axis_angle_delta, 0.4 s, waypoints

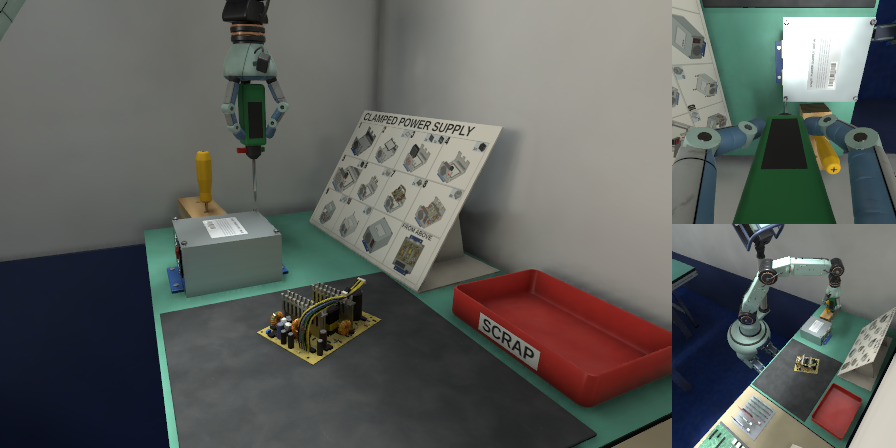R 441 290 239, 0 -1 -100, -87 49 -1, 41, tips 0 -28 146, 26 15 146, -22 14 145. Base. Camera 247 -522 330, 39 87 -31, 91 -41 1

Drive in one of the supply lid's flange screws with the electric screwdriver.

position: -0.1 -0.2 -0.7; gripper: 2.6; thumb: 0.0 3.0 -1.4; index: -3.5 -2.5 -2.4; middle: 3.2 -1.9 -2.2
base: 0.0 0.0 0.0
